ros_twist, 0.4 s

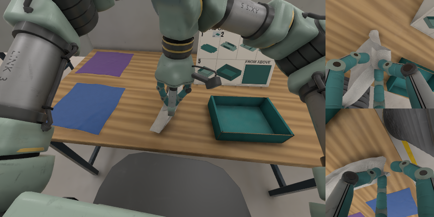R 363 22 1006, 0 0 -100, -51 86 0, 16, tips 0 -6 145, 26 15 146, -7 9 146. L 579 21 1049, 13 0 -99, 86 -49 11, 15, tips 0 5 144, 25 -15 146, -9 -7 145. Base. Head 9 49. Camera 104 12 1278, 65 10 -75, 15 -99 0

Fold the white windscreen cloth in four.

right_twist: {linear: {x: 0.000, y: 0.066, z: 0.091}, angular: {x: 0.00, y: 0.00, z: 0.01}}
right_gripper: {position: 0.001}
right_thumb: {thumb_x: 0.000, thumb_y: 0.000, thumb_z: 0.000}
right_index: {index_x: 0.000, index_y: 0.000, index_z: 0.000}
right_middle: {middle_x: 0.000, middle_y: 0.000, middle_z: 0.000}
left_twist: {linear: {x: -0.001, y: 0.070, z: 0.091}, angular: {x: 0.00, y: -0.12, z: 0.01}}
left_gripper: {position: 0.000}
left_thumb: {thumb_x: 0.000, thumb_y: 0.000, thumb_z: 0.000}
left_index: {index_x: 0.000, index_y: 0.000, index_z: 0.000}
left_middle: {middle_x: 0.000, middle_y: 0.000, middle_z: 0.000}
cmd_vel: {linear: {x: 0.000, y: 0.000}, angular: {z: 0.000}}
head: {pan: 0.00, tilt: 0.00}
